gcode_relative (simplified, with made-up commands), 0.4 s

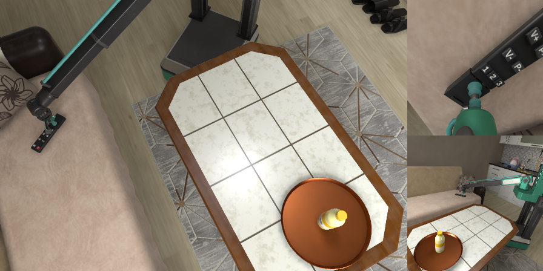R 961 -417 453, 0 0 -100, 87 -50 0, 40. Camera 1200 592 1985, -32 -18 -93, -46 89 -1

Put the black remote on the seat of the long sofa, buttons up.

G91 G1 X-2.1 Y0.5 Z30.5
